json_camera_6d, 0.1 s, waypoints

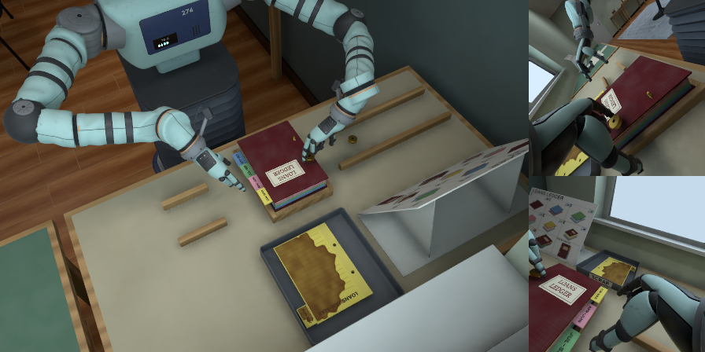R -72 -1 1098, 48 28 83, 46 73 -51, 51, tips 13 -4 105, 12 82 106, 5 37 62. L 142 -68 1166, 5 56 83, 84 -47 26, 51, tips 13 2 104, 11 -87 103, 5 -37 62. Base. Camera 1809, -5 -56 -83
{"right": {"position": [-0.072, -0.001, 1.098], "rotation": [0.745, -0.628, -0.223, 0.459, 0.726, -0.512], "gripper": 0.051, "thumb": [0.013, -0.004, 0.105], "index": [0.012, 0.082, 0.106], "middle": [0.005, 0.037, 0.062]}, "left": {"position": [0.142, -0.068, 1.166], "rotation": [-0.540, -0.682, 0.493, 0.840, -0.475, 0.263], "gripper": 0.051, "thumb": [0.013, 0.002, 0.104], "index": [0.011, -0.087, 0.103], "middle": [0.005, -0.037, 0.062]}, "base": [0.000, 0.000, 0.000]}

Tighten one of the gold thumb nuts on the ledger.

{"right": {"position": [-0.072, -0.002, 1.098], "rotation": [0.746, -0.629, -0.222, 0.459, 0.725, -0.513], "gripper": 0.050, "thumb": [0.013, -0.004, 0.105], "index": [0.013, 0.081, 0.106], "middle": [0.005, 0.036, 0.062]}, "left": {"position": [0.146, -0.082, 1.174], "rotation": [-0.538, -0.684, 0.493, 0.842, -0.469, 0.267], "gripper": 0.045, "thumb": [0.013, 0.002, 0.104], "index": [0.014, -0.076, 0.105], "middle": [0.005, -0.037, 0.062]}, "base": [0.000, 0.000, 0.001]}
